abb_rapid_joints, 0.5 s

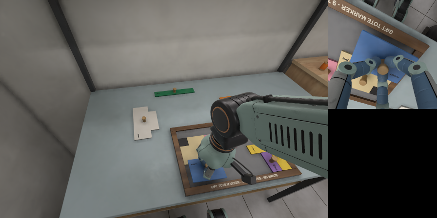R joints -8 -23 138 -3 51 -76, 240 29 65, 1 0 -100, 8 100 0, 9, tips 0 -11 146, 11 6 146, -11 7 146. Torso joints 83. Base. Camera 81 196 528, 67 -12 -73, -17 -99 0
MoveAbsJ [-7.9,-23.1,138.2,-2.7,51.3,-76.2], vmax, fine, tool0;
g_MoveTo 8.6;
Set_thumb [0.0,-11.1,146.4];
Set_index [10.9,6.5,146.2];
Set_middle [-11.3,6.9,146.4];
Set_torso [82.5];
Set_base [0.0,0.0,0.0];

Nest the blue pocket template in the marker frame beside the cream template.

MoveAbsJ [-9.0,-20.9,140.6,-2.7,46.6,-76.1], vmax, fine, tool0;
g_MoveTo 0.0;
Set_thumb [0.0,-1.3,141.6];
Set_index [-1.0,0.4,139.5];
Set_middle [1.4,-1.0,138.8];
Set_base [0.1,-0.1,0.0];
